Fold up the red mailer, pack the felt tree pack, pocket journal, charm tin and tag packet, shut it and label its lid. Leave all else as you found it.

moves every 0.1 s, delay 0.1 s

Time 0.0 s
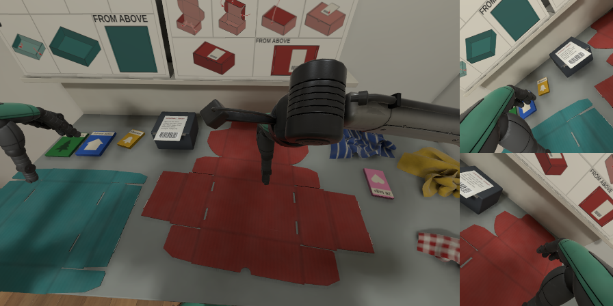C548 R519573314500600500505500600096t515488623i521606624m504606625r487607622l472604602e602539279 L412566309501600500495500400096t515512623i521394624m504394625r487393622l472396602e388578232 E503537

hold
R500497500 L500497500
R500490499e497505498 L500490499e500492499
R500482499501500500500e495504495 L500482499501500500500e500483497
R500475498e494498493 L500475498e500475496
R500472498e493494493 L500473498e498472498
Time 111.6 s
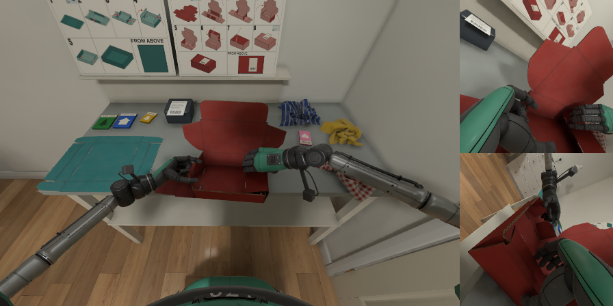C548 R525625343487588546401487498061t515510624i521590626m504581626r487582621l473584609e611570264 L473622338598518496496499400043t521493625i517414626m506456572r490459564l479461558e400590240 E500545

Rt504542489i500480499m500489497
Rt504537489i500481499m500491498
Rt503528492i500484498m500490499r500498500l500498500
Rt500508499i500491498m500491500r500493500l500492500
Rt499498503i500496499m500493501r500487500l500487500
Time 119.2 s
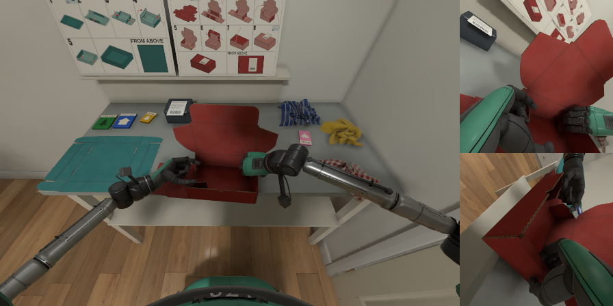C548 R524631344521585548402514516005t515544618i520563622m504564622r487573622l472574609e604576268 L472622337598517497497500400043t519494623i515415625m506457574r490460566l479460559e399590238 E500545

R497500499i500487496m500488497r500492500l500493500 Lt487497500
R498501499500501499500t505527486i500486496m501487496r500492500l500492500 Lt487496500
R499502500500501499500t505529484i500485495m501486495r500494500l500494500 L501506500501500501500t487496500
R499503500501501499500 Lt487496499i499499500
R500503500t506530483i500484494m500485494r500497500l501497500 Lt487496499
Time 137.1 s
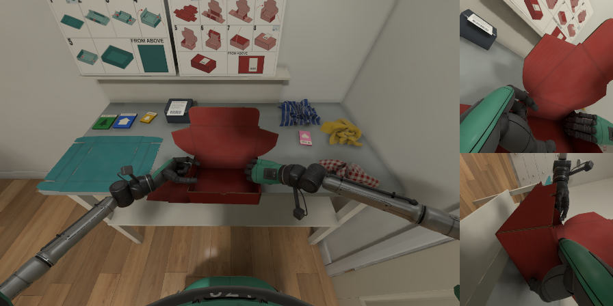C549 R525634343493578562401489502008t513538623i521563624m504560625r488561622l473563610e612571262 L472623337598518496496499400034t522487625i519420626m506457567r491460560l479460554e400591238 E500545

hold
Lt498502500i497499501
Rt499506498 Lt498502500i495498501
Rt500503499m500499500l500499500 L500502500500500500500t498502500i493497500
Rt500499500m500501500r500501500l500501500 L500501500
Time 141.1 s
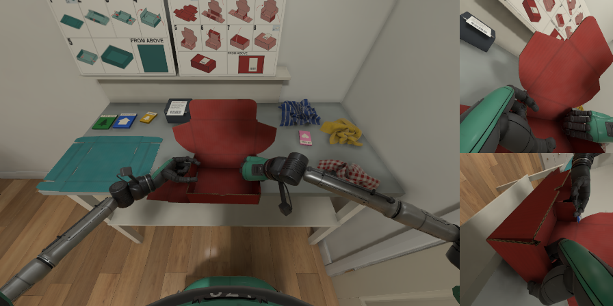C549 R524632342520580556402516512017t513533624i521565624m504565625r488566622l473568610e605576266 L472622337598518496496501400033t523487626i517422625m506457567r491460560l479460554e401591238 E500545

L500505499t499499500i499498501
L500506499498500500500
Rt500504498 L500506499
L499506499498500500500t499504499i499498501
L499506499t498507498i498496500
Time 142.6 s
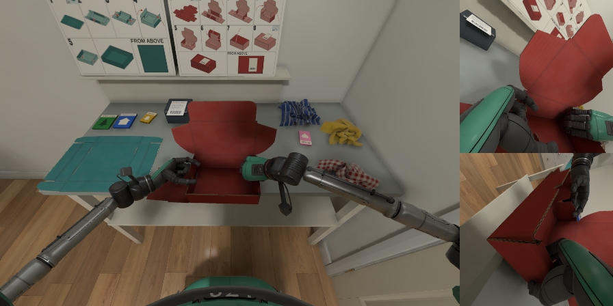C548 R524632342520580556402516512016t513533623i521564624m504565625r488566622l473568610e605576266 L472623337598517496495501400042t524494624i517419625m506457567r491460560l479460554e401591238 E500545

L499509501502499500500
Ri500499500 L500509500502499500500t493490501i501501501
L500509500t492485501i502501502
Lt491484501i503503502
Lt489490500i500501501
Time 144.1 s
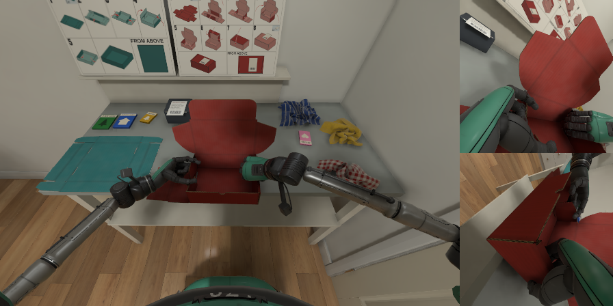C548 R524632342520580556402516512016t513533623i521565624m504565625r488566622l473568610e605576266 L472623338598517497496503400043t522494624i518416626m506457567r491460560l479460554e403593238 E500545

Rt500504499 L500508497497500500500
L500508497
Ri499499500
hold
L499508498
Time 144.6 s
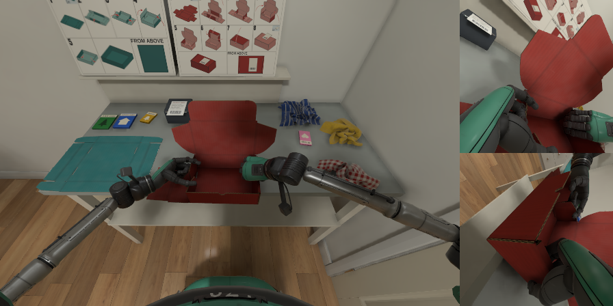C548 R524632342520580556402516512016t513533623i520565624m504565625r488566622l473568610e605576266 L472623337598517496496500400049t521500624i518416626m506457567r491460560l479460554e401591238 E500545

Rt501504500i500499500
L499508497
hold
Ri501499500 L499508496
hold
hold
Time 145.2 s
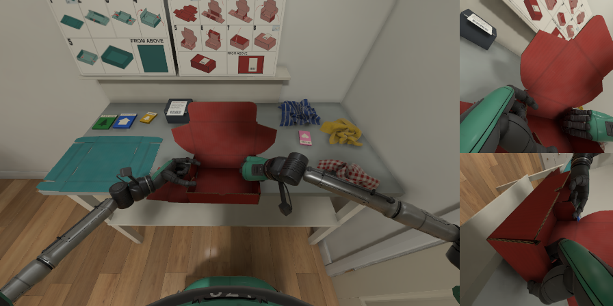C548 R524632342520580556402516512016t514534624i521565625m504565625r488566622l473568610e605576266 L472623336598517496496499400049t521500624i517416626m506457567r491460560l479460554e401591237 E500545

hold
Rt501500500i500502501m500496501r500494499l500494499
R500499501t501499501i500503501 L499508497
Rt501499500m500495500r500494500l500494500
R501498501t501510497i500496499m500498498r500499500l500499500
R502498501t503527489i499486496m500494496
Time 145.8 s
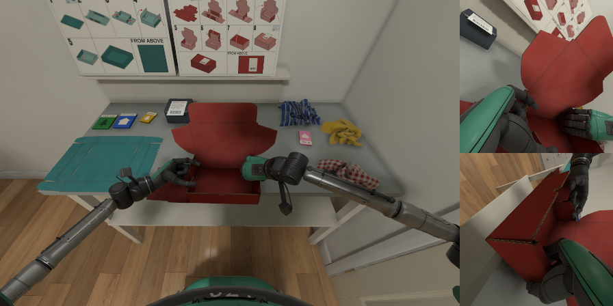C548 R524631342520580556402516512016t515533624i521567625m504563626r488560622l473562609e605576266 L472623336598517496496499400049t522500624i517416626m506457567r491460560l479460554e401591237 E500545

R502498501t506539479i499478492m501490494r500496498
Rt506538478i499481492m501488495r501492497
R499498500i499482492m501488495r501493498l499499500 Li500505499
Rt506534480 Li500507499
R500498501500501500500 Li500508498
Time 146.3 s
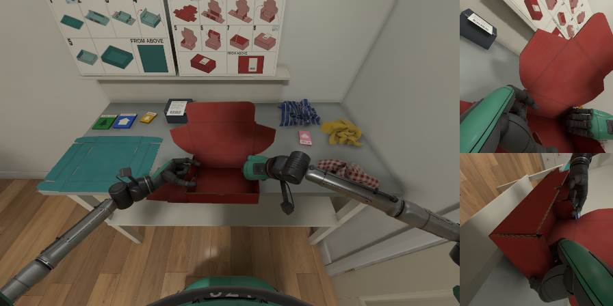C548 R525630342520580556402516512003t515541622i519559623m505560624r488560621l472562609e606576266 L472623336598517496496499400047t522501624i518420626m506457567r491460560l479460554e401591237 E500545

Rr500493497 Li499507498
R501498501 Li498504499
Li496498501
hold
hold
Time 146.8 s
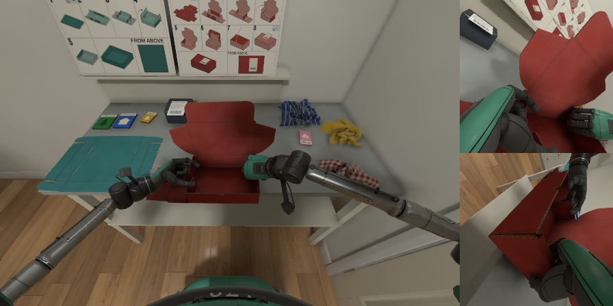C548 R525630342520580556402516512003t515541622i519559623m505560624r487560621l472561609e606575266 L472623336598517496496499400047t522502624i517421626m506457567r491460560l479460554e401591237 E500545

R501504501500499503500t505528485i501486495m500492497
R502510500501495508500t503521490i501490497m500494498r501494498
R502514499502491512500t503516493i501493498r501495498
R501516499503490513500t502513495i500494498m500495499
R499516499503490514500t501511496i500495498m500496499r501496499 Li501497500
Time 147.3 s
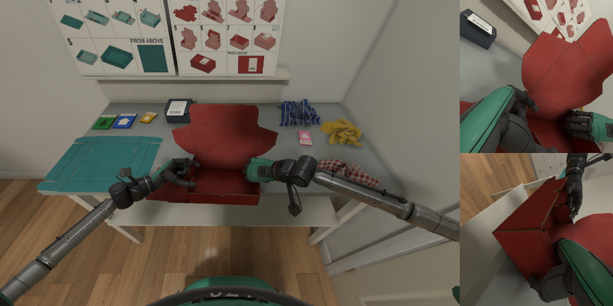C548 R525633342505580559400504503004t515541622i521560624m505560624r487559621l472561609e608574264 L472623336598517496496499400047t521501624i517422626m506457567r491460560l479460554e401591237 E500545

R500519498501490513500t502510497i500496499m500498500r500497499 Li501495500
R501515500501492510500t504513495i500498499m500499499r500500501 Li502494500
Rt504514495 Lt487504499i500493500
R504515500t504515495i500501500m500501500 Li498494500
R502516498t503514495r500499499 Lt487501499i496496500
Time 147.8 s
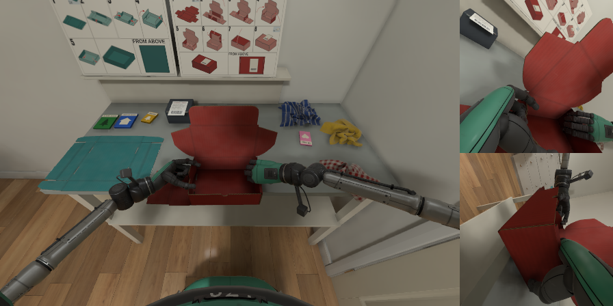C548 R525635344487577563401490491007t514536623i521558623m504559624r488559622l472561609e613567267 L472623336599517496496499400053t521505623i519417626m506457567r491460560l479460554e402591238 E500545

Rt502513496
hold
Rt502512496 Lt488502499i499505499
Li499507498
Ri500499500 Li499507498
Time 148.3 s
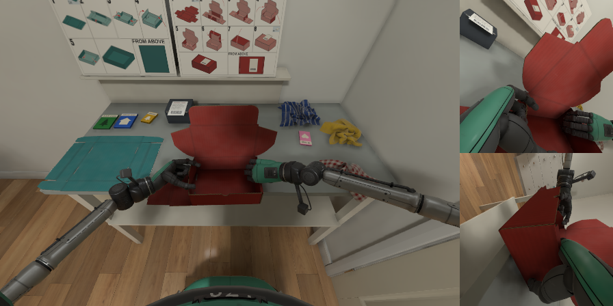C548 R525635345488577562401492490007t514537623i521559623m504559624r487559621l472561609e612567268 L472623336599517496496499400052t521506623i518421625m506457567r491460560l479460554e402591238 E500545

Rr500499500 Lt488502500i498504499
Lt488502499i497499500
L501507502t488502499i496495501
R500515495
hold
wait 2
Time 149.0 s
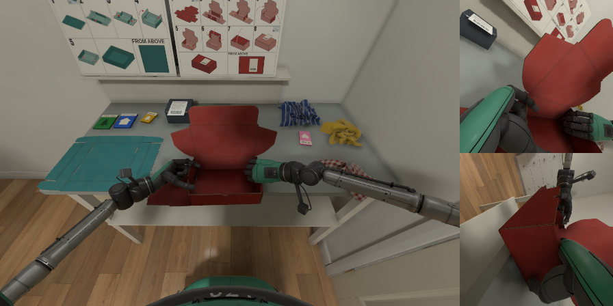C548 R525635345488577562401492491007t514537623i521560624m504560624r487559621l472561609e612567268 L472623336598517496496500400055t520509623i517421626m506457567r491460560l479460554e402591238 E500545

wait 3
R500516495
hold
hold
Rt503516494i500497499m500498499r500498499
R500515495t504529486i500489496m500494497r501496499
Rt507540477i499483493m500491496r501494498
R500514495
Rt507540476i499483493m500491496l500499500
hold
hold
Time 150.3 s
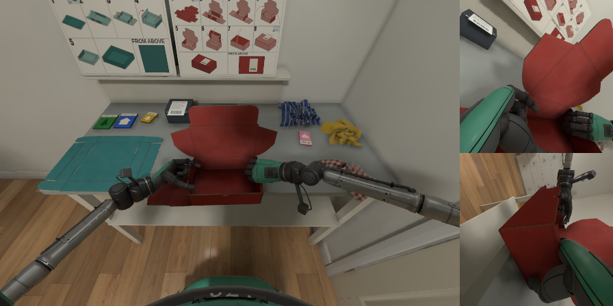C548 R525635345488577562401492491003t514538623i520556623m504557623r488558621l472561609e612567268 L472623336598517496496500400055t520509623i517421626m506457567r491460560l479460554e402591238 E500545

hold
R500515495
hold
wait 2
Rt506537479i500487494m501493497
R500516495498501503500t505533483i500489496m501495498r500496499
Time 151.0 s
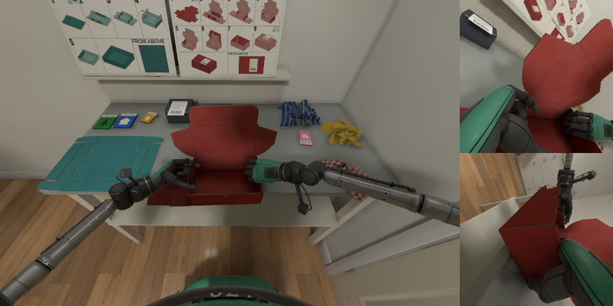C548 R525635345488577562401492490003t514538623i520556623m504557623r488557621l472560609e612567268 L472623336598517496496500400055t520509623i516421626m506457567r491460560l479460554e402591238 E500545

R500516495498501502500t505529485i500491496m501496498r500497499
R500516495498500502500t504527488i500492497
R499517495499498501500t504524489i500493497m500496498
R499517495t504523490l501498500
R499517495t505522491i499494498m500496499r501496499
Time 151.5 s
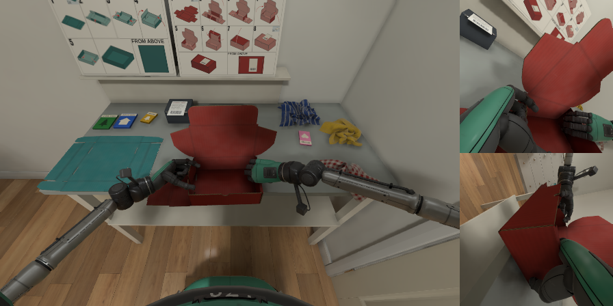C548 R525635344490578561400493493004t513539623i521558623m504559624r487559622l472561609e611568267 L472623336598517496496500400055t520509623i516421626m506457567r491460560l479460554e401591238 E500545

R500518496t505521491
R500518496l500499500
R500519496t505521491m500497499
hold
Rt505520492l501500500
Ri500495498
R500519496501498500500
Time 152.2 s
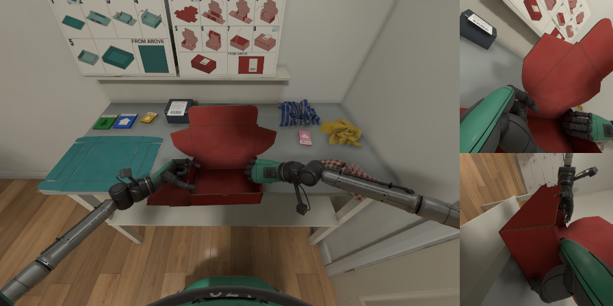C548 R525635344490579561401493493004t512539623i520558623m504558624r488559622l472560610e611568267 L472623336598517496496500400055t520509623i516421626m506457567r491460560l479460554e401591238 E500545

hold
hold
hold
R500516496t504514495i500496499m500498499r500498499 L500507501t492501499i500499500
R500514497t501504499i500499500m500499500r500499500 L500505501t498500500
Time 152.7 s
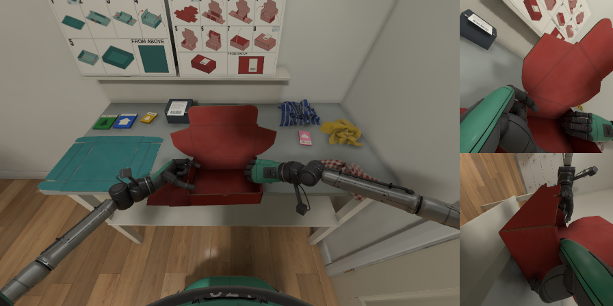C548 R525635344490579560400493493004t511539623i520558623m504559624r488559622l473560610e611568267 L472623336598517496496500400055t520509623i516421626m506457567r491460560l479460554e401591238 E500545

R500512497t500499500i500501500m500501500r500501500l500501500 L500504501t500501500
R500510498t500499500i500502500m500502500r500502500l500502500 L500502501t499502500i499498500
R500508498t501499500i500502500m500502500r500503500l500503500 L500501501t499503500i499497500
R500505499t501499500i500503500m500503500r500503500l500503500 L500500501500500500500t498504500i499496500
R501503499t502492500i500507500m500507500r500508500l500508500 L500499500t498506499i499489500m500500502r500500501l500500501
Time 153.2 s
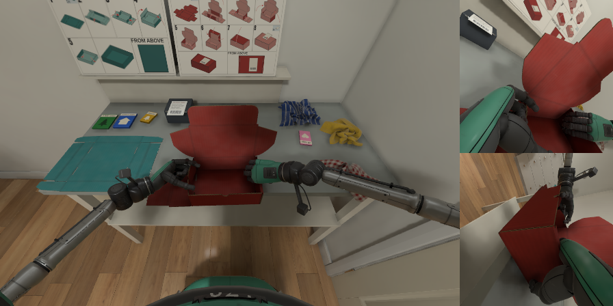C548 R525635343490580560401493492010t511535623i520560624m504561624r488561622l473563610e612567266 L472623335598517496496500400057t521511623i517421626m506457567r491460560l479460554e401591236 E500545

R501502500t503483500i500514501m500512500r500513500l500513500 L499496500t495505498i498476498m500500505r500500503l500500502
R501500500t503479501i501519502m500517501r500513500l499516500 L497488500t494502499i498470495m500500506r500500504l500501503
R500495499501499500500t502483501i501517502m500515501r500512500l500515499 L492480498t496499500i498476493m500500505
R500479497496499500500i501509501r500509500 L476483494501500500500t499497501i500494498r499499503l500501502
R500462495490500500500i500502500 L460491488504499502500i500504501r499500502l500500502e485486482
